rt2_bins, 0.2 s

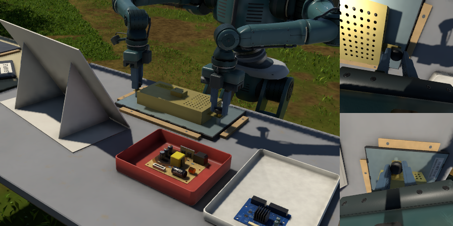R 515 -153 63, 0 0 -100, -95 -30 0, 25. L 516 155 64, 0 0 -100, -2 100 0, 25. Base. Camera 1392 586 520, -74 -51 -44, -58 81 3

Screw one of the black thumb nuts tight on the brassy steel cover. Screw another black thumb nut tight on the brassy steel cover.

0 128 128 128 127 127 49 255 128 128 128 128 129 50 254 128 128 128
